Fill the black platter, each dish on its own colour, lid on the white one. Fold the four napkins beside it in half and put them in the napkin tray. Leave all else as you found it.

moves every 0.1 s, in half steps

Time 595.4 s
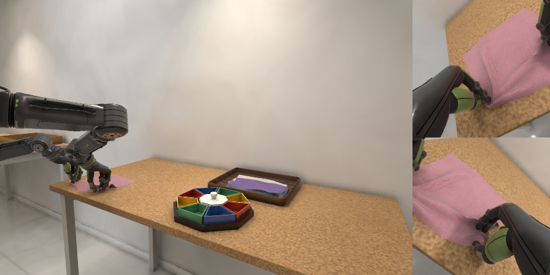C509 R387592504496600503541499591019t516535622i523568624m506570624r490540562l479539557e431513433 L346591527504600498447501415000t510448622i524455624m506434623r490457556l478458551e255556500

Rt502519494i499490498m499487497r500500497l500500498
Ri499491498l500500498
Rt501507498i500491498m500494499r500500497l500501498
R499504494t499500501i500495499m500497500l501501498
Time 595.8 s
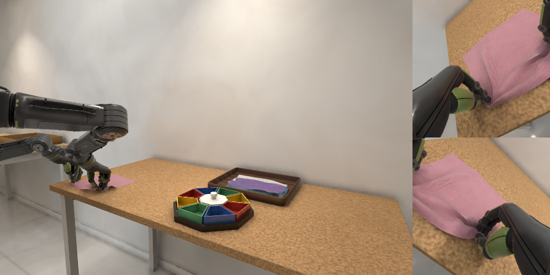C509 R386592504496600503541499591000t517546619i523562624m506561622r490540559l479540554e431513433 L346591527504600498447501415000t510448622i524455624m506434623r490457556l478458551e255556500

Rt499496503i500497500m500498501r500501498l500501498
R500506496t499495503m500500501l500501498
Rt499494503i500499501r499501499
Rt499495502i500500501m500501501r499502499
R499506494t499496501r500501501l500500501
Rt499496501i501501501m500501502r500500502l500499502
Rr500499503l501499503
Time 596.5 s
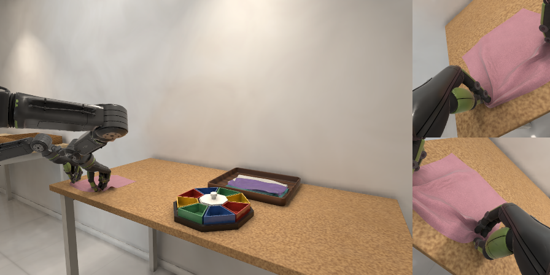C509 R386592504496600504541498591007t516539623i523561624m506560623r490542558l478541552e431513433 L346591527504600498447501415000t510448622i524455624m506434623r490457556l478458551e255556500

Rt500496501m500502501r500499503l501499503
Rr500500503
Rt500505499i500498500m500498500l500500502
R497506495t502517493i499492497m500492497l500501500
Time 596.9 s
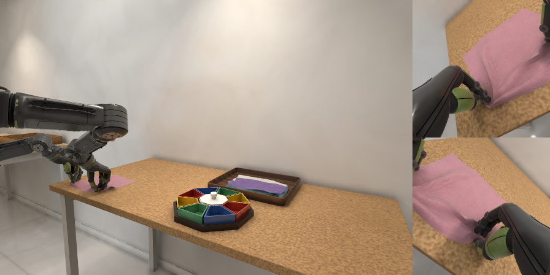C509 R386592504496600503541498591008t516538623i523561625m506560624r490541562l479540556e431513433 L346591527504600498447501415000t510448622i524455624m506434623r490457556l478458551e255556500

R499504494t503528486i498486494m500487494r500500498l500501498
Rt503525487i498485494m499487494
Rr500500497l500501498
Rr500501497l500501498
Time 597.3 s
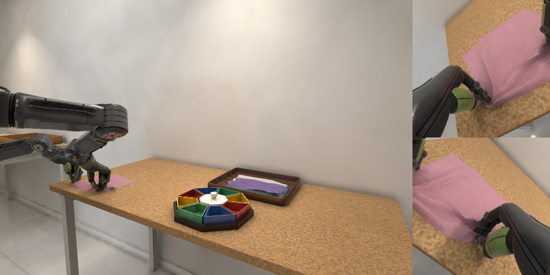C509 R386592503496600503541499591000t516544621i524558624m505558624r490541560l478541554e431513433 L346591527504600498447501415000t510448622i524455624m506434623r490457556l478458551e255556500

R500504496t504525486i497486494m500486493l500501498
Ri497485494m500485493r500501498l500500498
Rr500501498
hold
Rt504526486
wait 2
R501502494 L502496499
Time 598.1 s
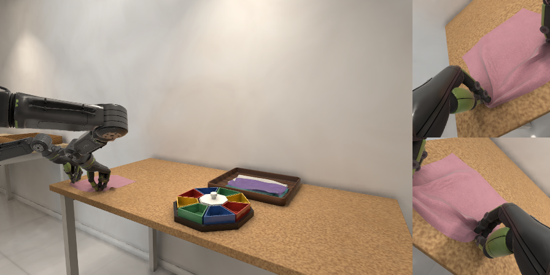C509 R386592503496600503541499591000t515544621i523558624m504558624r490543556l478542551e431513433 L346591527504600498447501415000t510448622i524455624m506434623r490457556l478458551e255556499

R502498496 L502492499
R502492496500502500500m501485493 L500488500502500499500
R501488497 L499486498
R502484499 L499484498
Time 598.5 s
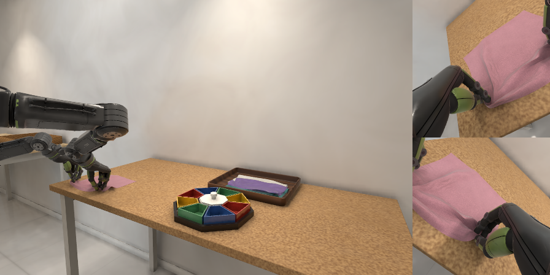C509 R386591503496600503541499591000t516544621i523558624m506558624r490543556l478542551e431512433 L346589528505600498447501415000t510448622i524455624m506434623r490457556l478458551e255555500

R502482499t504527486i497484494 L500482500
R502482499 L501482502501500497500
R500482500503502501500m499485492 L500484500
R502482499t504528485m499484492 L500484500
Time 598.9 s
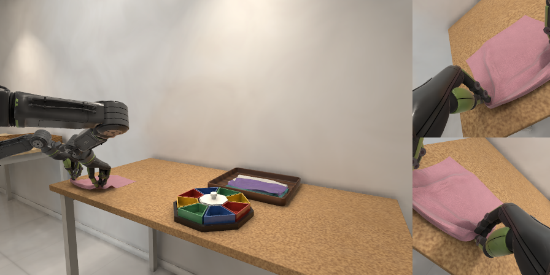C509 R387588503496600503542499591000t515544622i522558625m506558624r490543556l478542551e431511432 L346586528506600499447502415000t510448622i524455624m506434623r490457556l478458551e255555501

R502484499 L500484500502500499500
R502486499 L500484500
R500486500i499483493 L500486500
R499488498 L500490500
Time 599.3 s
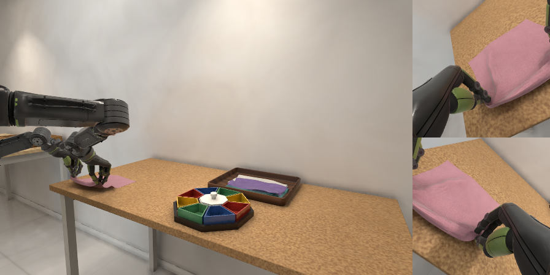C509 R387585504496600504542498591000t515544622i523558625m503557624r490543556l478542551e432509432 L346583528506600499447503415000t510448622i524455624m506434623r490457556l478458551e255554501

R501492497 L499492498
Ri496484493
hold
hold
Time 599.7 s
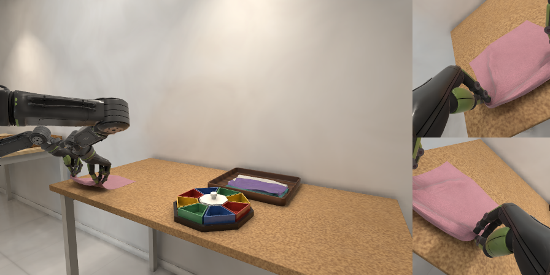C509 R387584504496600504542498591000t515544622i524557625m503557624r490543556l478542551e432508432 L346582528506600499447503415000t510448622i524455624m506434623r490457556l478458551e255554502

hold
R501488502502502499500 L501490502502500499500
R505478504 L504480507502500496500
R508468509504502500500 L507470512502500496500
R509464511504502500500 L507464515503500498500
